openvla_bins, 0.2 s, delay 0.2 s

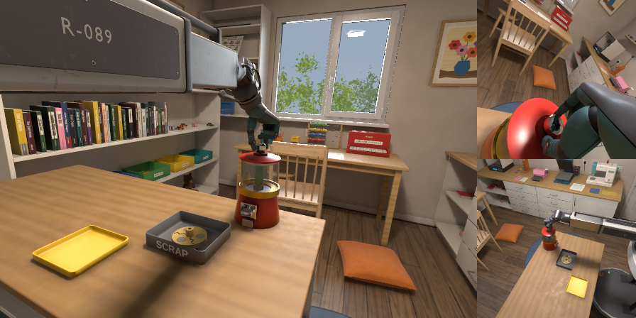R 67 -40 752, -3 97 23, 78 -12 62, 15, tips 15 24 122, 15 72 123, 6 36 86, -9 31 77, -18 32 69. Base. Camera 380, 4 -97 -24

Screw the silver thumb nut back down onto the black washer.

128 128 128 128 128 128 0 128 130 128 129 124 127 128 128 127 128 128 128 128 128 128 128 128 128
